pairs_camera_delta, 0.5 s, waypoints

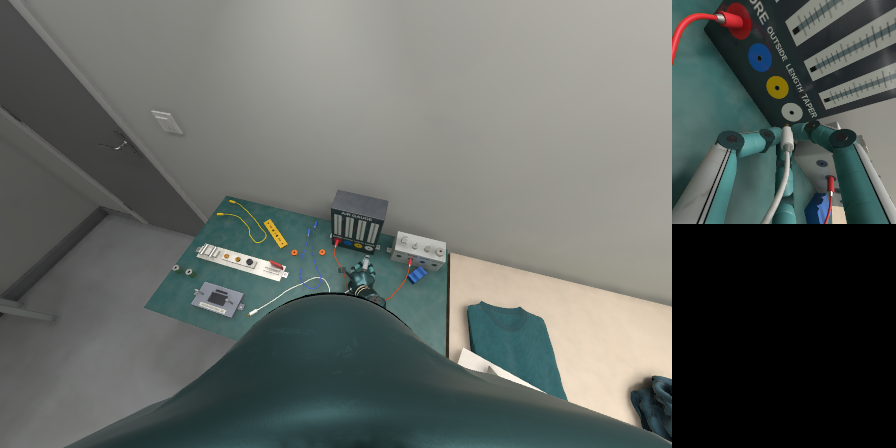R 124 152 919, 26 -56 78, 88 -20 -44, 4, tips 0 -9 149, 15 9 150, -3 2 148. Base. Camera 1713, 0 -55 -83

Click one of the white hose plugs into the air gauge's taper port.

position x=+10 y=-19 z=+22 rotation rx=+9.1 ry=+7.1 rz=-3.3 grip=-4 thumb thumb_x=+1 thumb_y=+12 thumb_z=-7 index index_x=-16 index_y=-15 index_z=-12 middle middle_x=+13 middle_y=-7 middle_z=-10 | base forward=+0 left=+0 turn_left=+0.0
